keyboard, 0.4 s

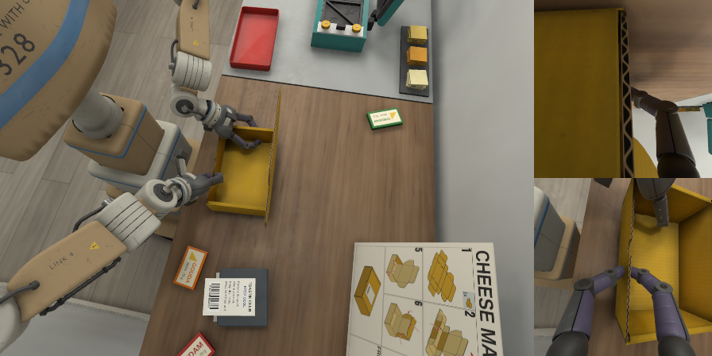R -161 671 243, 26 82 52, 96 -25 -9, 0, tips 0 -4 144, 0 10 145. L -44 706 372, 71 70 -9, 12 0 99, 5, tips 0 11 145, 0 -11 144. Base. Camera 724, -2 94 33, 100 2 0

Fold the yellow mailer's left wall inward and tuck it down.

R> r5 s6 e1 z4 thumb 0 -14 5 index 0 25 10 L> a3 r36 w2 k4 e5 j8 z7 thumb 0 8 1 index 0 -8 1
